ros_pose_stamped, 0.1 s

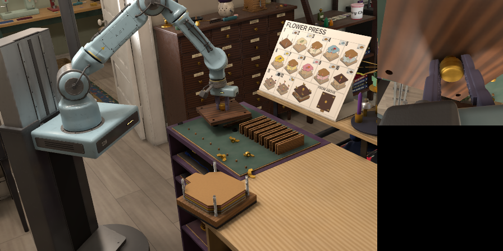R 500 312 88, 0 0 -100, 100 -6 0, 27. Base. Camera 1143 -1207 788, -42 80 -42, 90 42 -10
pose: {position: {x: 0.5002, y: 0.3116, z: 0.0880}, orientation: {x: -0.727, y: -0.687, z: -0.001, w: 0.002}}
gripper: {position: 0.0268}
base: {forward: 0.0000, left: 0.0000, turn_left: 0.000}

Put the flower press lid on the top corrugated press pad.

pose: {position: {x: 0.5160, y: 0.2636, z: 0.1038}, orientation: {x: -0.713, y: -0.702, z: -0.001, w: 0.001}}
gripper: {position: 0.0000}
